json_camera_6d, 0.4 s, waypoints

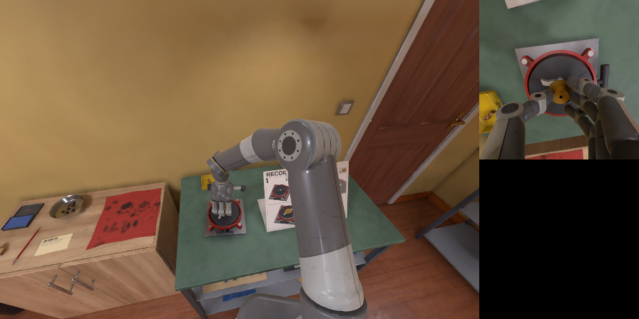R -74 225 889, 0 75 66, -9 66 -75, 28, tips 0 -23 175, 30 22 178, 0 28 178, -30 22 178. Base. Camera 851, 0 -75 -66
{"arm": {"position": [-0.074, 0.225, 0.889], "rotation": [0.996, 0.059, -0.069, -0.091, 0.659, -0.747], "gripper": 0.028, "thumb": [0.000, -0.023, 0.175], "index": [0.030, 0.022, 0.178], "middle": [0.000, 0.028, 0.178], "ring": [-0.030, 0.022, 0.178]}, "base": [0.000, 0.000, 0.000]}

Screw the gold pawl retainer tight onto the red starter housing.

{"arm": {"position": [-0.072, 0.227, 0.889], "rotation": [0.604, 0.528, -0.596, -0.797, 0.399, -0.454], "gripper": 0.008, "thumb": [0.000, -0.008, 0.169], "index": [0.030, 0.015, 0.175], "middle": [0.000, 0.015, 0.175], "ring": [-0.030, 0.014, 0.175]}, "base": [0.000, 0.000, 0.000]}
